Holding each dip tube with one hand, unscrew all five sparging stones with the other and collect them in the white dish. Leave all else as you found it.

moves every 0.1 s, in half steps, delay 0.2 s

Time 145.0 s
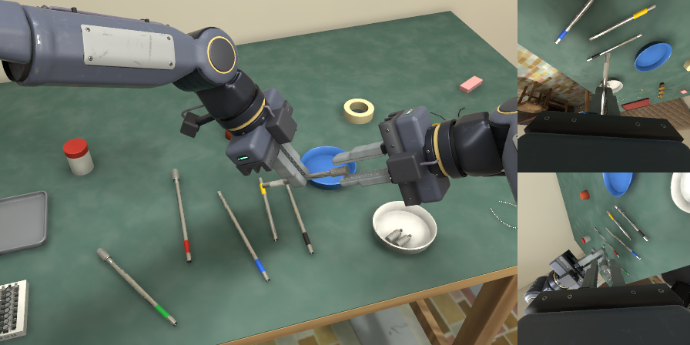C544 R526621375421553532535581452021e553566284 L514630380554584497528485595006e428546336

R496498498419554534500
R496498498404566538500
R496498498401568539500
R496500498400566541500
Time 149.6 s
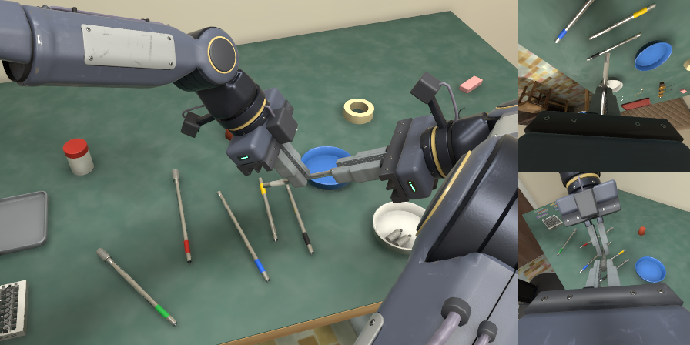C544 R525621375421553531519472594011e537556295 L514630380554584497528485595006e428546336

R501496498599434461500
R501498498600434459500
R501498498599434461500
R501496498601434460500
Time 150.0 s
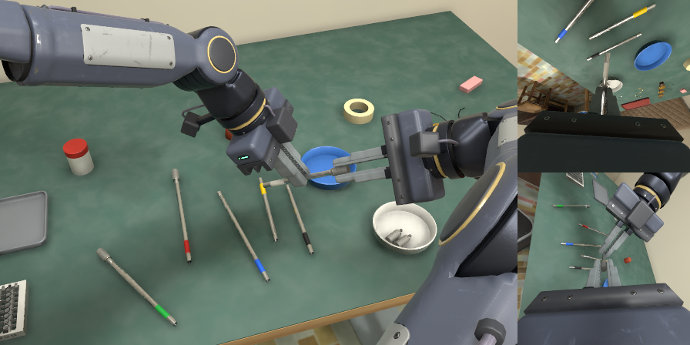C544 R525621375421553532472424558011e540557292 L514630380555584497528485595006e428546336

R500496500601432460500
R501496498600434459500
R501496498599434461500
R501496498601432460500
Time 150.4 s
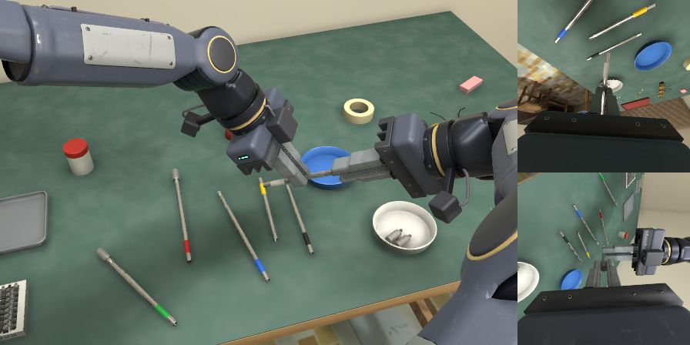C544 R525621375421553531439423478011e544558290 L514630380555584497528485595006e428546336

R501496498601432460500
R501496498601434460500e514512493
R501496498601434462500
R501496498601434462500
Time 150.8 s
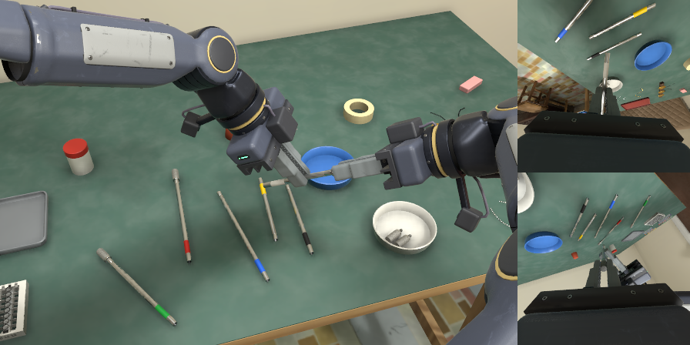C544 R525621375422554531453482414011e547561287 L514630380555584497528485595006e428546336

R501496498601432460500
R501496498601434462500
R501496498599434461500
R501496498593438463500
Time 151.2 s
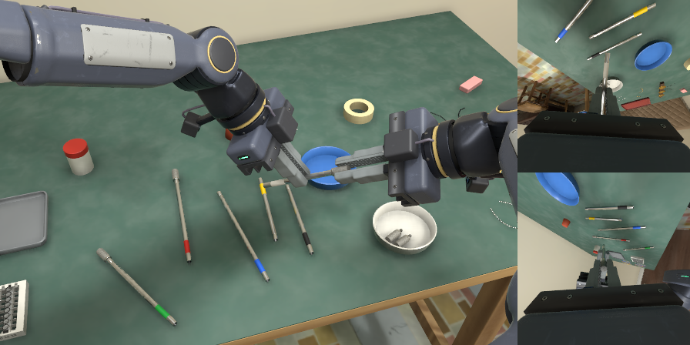C544 R525621375421553531502553416011e551564285 L514630380555584497528485595006e427546336

R501496498562460475500
R501496498524484491500
hold
hold
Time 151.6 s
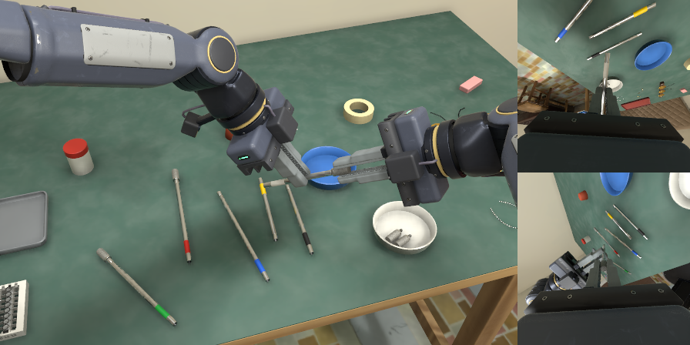C544 R525621375421553531535580452011e553566283 L514630380555584497528485595006e427546336

R499496497500502500510
R499496497500502500508
hold
hold
R501496498
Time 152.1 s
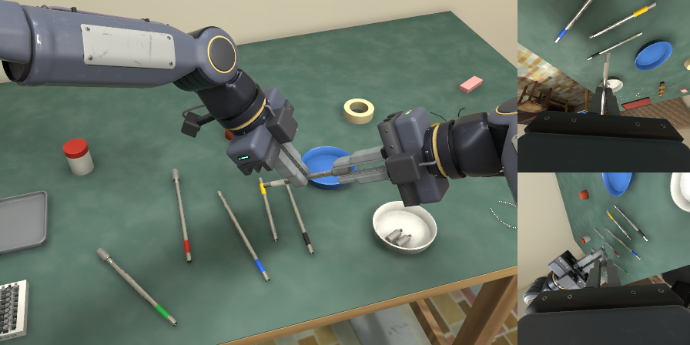C544 R525621375422553532535580452011e553566283 L514630380555584497528485595006e427546336

hold
R496498498494504504500
R496500498459526517500
R496500498425552530500
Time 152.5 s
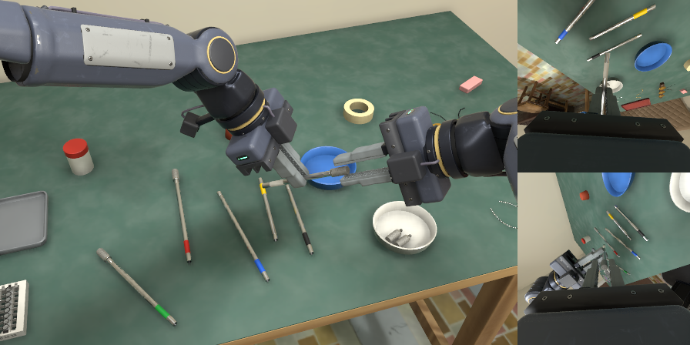C544 R526621375422553532535580452019e553566283 L514630380554584497528485595006e428546336

R496498498405564536500
R496498498400566541500
R496498498400568541500
R496498498399568540500
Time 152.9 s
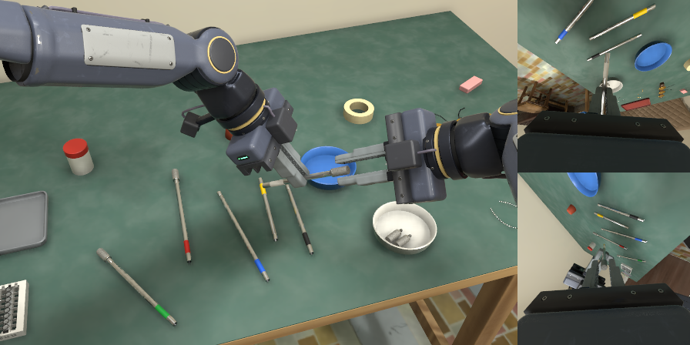C544 R526621375421553532496547412019e550563285 L514630380554584497528485595006e428546336

R496498498399568540500
R496498500400566541500
R498498499403566540500
R498498499399568540500e476490520
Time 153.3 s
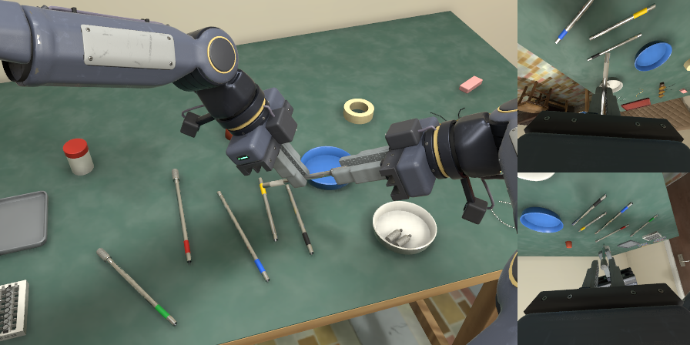C544 R525621375421553532449473418019e547560287 L514630380554584497528485595006e428546336

R497500497399566538500
R496498498401566539500
R498498499403566540500
R498498499400568541500
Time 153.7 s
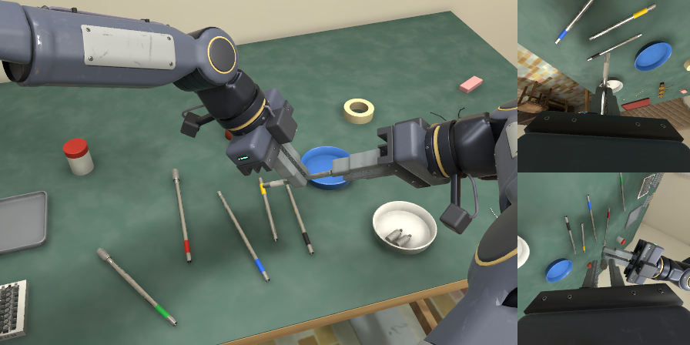C544 R525621375422553532441421487019e543558290 L514630380554584497528485595006e428546336

R496500498401566539500
R496500498401566539500
R496498498400568541500
R496498498403566540500
